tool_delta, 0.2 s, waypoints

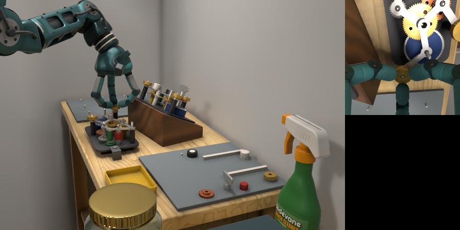R -150 311 976, 1 100 0, -98 0 22, 19, tips 0 -17 138, 16 9 137, -15 9 138. Base. Camera 379, 0 32 95, 100 -1 0

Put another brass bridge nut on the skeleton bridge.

R500500503500501528485t500502498i497498497m504498496 B500500499
